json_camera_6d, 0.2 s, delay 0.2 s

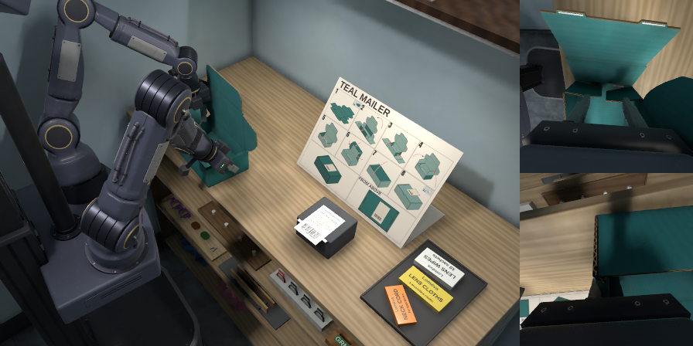R -83 -18 1444, 50 33 80, -56 -58 59, 9. L -211 -166 1531, 2 70 71, 82 -42 39, 59. Base. Camera 1043, -1 -71 -71
{"right": {"position": [-0.083, -0.018, 1.444], "rotation": [-0.662, 0.743, 0.100, -0.562, -0.580, 0.589], "gripper": 0.009}, "left": {"position": [-0.211, -0.166, 1.531], "rotation": [-0.574, -0.576, 0.582, 0.819, -0.418, 0.394], "gripper": 0.059}, "base": [0.000, 0.000, 0.000]}

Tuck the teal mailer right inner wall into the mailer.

{"right": {"position": [-0.084, -0.001, 1.461], "rotation": [-0.678, 0.730, 0.086, -0.552, -0.584, 0.595], "gripper": 0.009}, "left": {"position": [-0.212, -0.162, 1.534], "rotation": [-0.571, -0.576, 0.585, 0.821, -0.407, 0.400], "gripper": 0.059}, "base": [0.000, 0.000, 0.001]}
